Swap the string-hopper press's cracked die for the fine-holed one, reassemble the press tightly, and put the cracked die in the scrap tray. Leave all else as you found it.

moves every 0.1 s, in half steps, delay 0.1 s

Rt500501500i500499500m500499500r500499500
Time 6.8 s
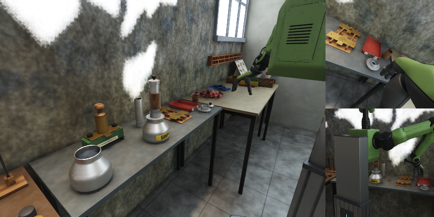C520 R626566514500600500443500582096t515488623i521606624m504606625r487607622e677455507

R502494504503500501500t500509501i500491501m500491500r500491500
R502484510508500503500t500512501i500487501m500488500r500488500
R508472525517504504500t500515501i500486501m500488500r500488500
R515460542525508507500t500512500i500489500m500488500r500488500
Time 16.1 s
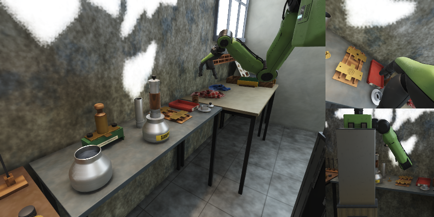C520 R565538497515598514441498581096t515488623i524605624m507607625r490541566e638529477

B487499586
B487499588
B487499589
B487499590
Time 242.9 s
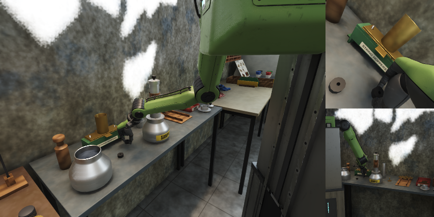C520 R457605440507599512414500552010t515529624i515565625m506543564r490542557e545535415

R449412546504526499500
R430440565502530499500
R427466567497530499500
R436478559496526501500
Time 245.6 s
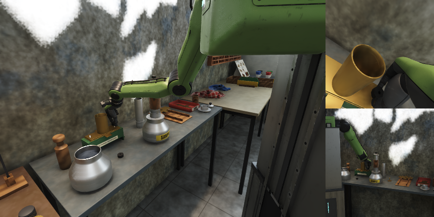C520 R437591458509599509432500573011t515529624i515565625m506544563r490543556e521531418

R500506500494510506500
R503502501492522510500
R504500502489532517500
R504502502487538520500
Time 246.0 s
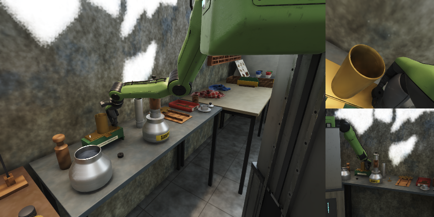C520 R437592458506600505437500578010t515530624i515565625m506544563r490543556e521531418

R506502501486540526500
R508502502485538529500
R508502502488532532500
R507504500487526535500
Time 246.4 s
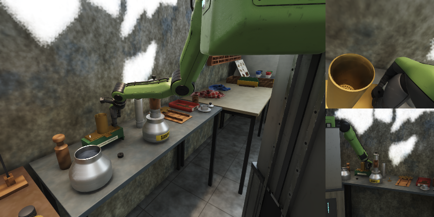C520 R437592458485599495464499593010t515530624i516565625m506544563r490543556e526531420

R507504500489520531500
R506502501492512524500
R503498501
R500494500500502500500
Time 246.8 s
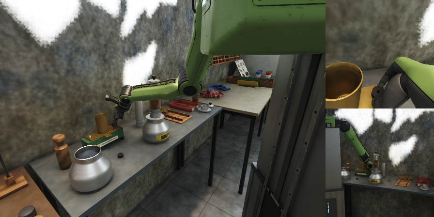C520 R438593459465593491476500597010t515530624i516565625m506544563r490543556e532532421

R499494498501500494500
R499494498
hold
hold
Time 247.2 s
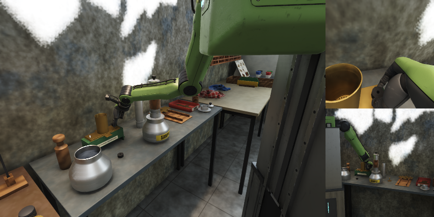C520 R438592459467594492476500597011t515529624i516565625m506544563r490543556e531532421

R500498500
R498500501499500503500t502509498i501491498m500501500
Rt501503499i500497499m500501500
Rt500499500i500501500m500499500
Rt500498500i500503500m500499500
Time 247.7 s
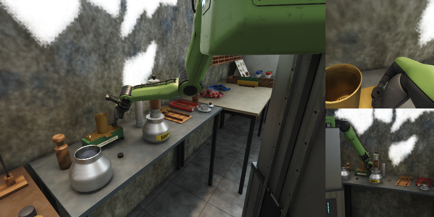C520 R438592459466594492476500597012t515528625i515565625m506545563r490543556e531532421

Rt500498500i500504500
Rt500497500i500505500
Rt501494500i500504500m500500505r500499504
Rt501496500m500500506r500499505
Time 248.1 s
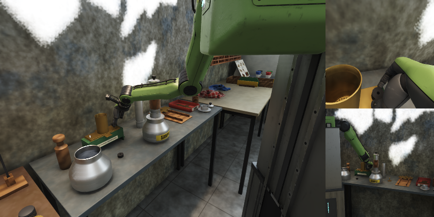C520 R437592459466594492476500597016t514525625i515569625m506544563r490543556e531531421

Rm500500506r500499505
Ri500501500m500500506r500499505
R501500497501500497500t500497500i500504500m500500505r500499505
R499500498502496489500t500492500i500508500m500499503
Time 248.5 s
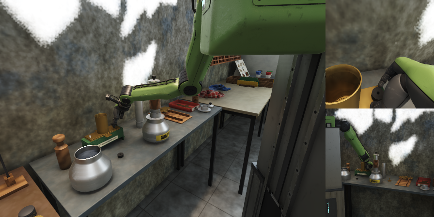C520 R438592459466594492476500597022t515521625i515572625m506543571r490541563e531532421

R496498501506490480500m500500502
R494500506510484472500
R497500509511480469500
R499500513511478473500
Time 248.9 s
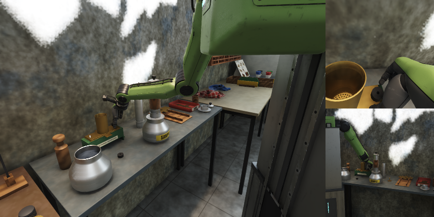C520 R437592460482598494468499595033t515514625i515580625m506543574r490540566e525531420

R503502515510480482500
R505502511505488490500
hold
hold
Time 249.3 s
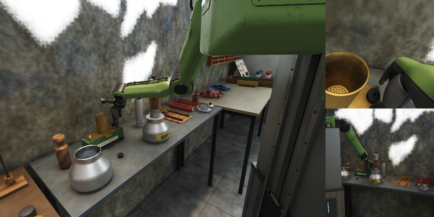C520 R438593462494600498457499590033t515514625i515580625m506543574r490540566e522530420

hold
R492496503
R485496503
R478496500498500501500
R476498496
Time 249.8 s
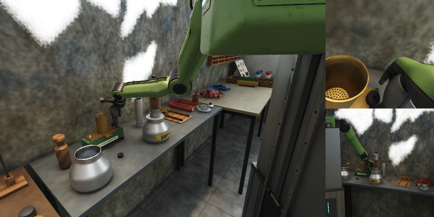C520 R437592463494600498457499590033t515513625i515580625m506543574r490540566e521530420

R474498500498498501500
R471498507t503503500
R475500516
R482498524t503507500
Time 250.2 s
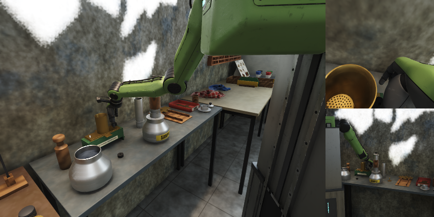C520 R432592462494600497456500590039t513508624i515580625m506543574r490540566e515529419

R494498528503502501500t501509499
R505498530t500510499
R517500527503502498500t497509499
R526500519503502498500t493506500
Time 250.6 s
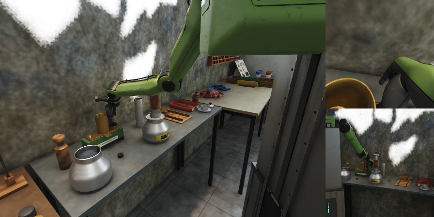C520 R430592467493600498457499590034t521513624i515580625m506543574r490540566e512527420

R532502508503502498500t491502500
R534504497t490497500
R530506483t492493500
R521504474500498500500t494489501
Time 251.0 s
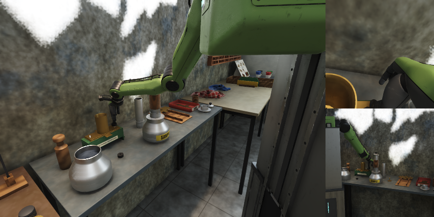C520 R435592470494600500459498591022t516524623i515580625m506543574r490540566e516527422

R507502471498498501500t498487501
R495502470497498502500t501488501
R484502475497498502500t503493501
R476500482497498502500t505496501
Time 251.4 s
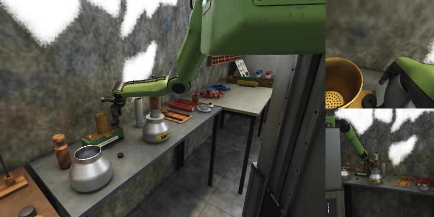C520 R437592464494600499457499590036t510511624i515580625m506543574r490540566e520530420

R473500496t504501500
R476500506t504504500
R479500516t502505500
R485500521t502507500
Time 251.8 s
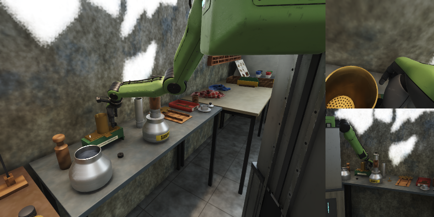C520 R432593463493600497456500590039t514507624i515580625m506543574r490540566e515529419

R494500528502502499500t501508500
R506500532503502498500t500509500
R517498530503502498500t497510500
R528500520505500497500t493509499
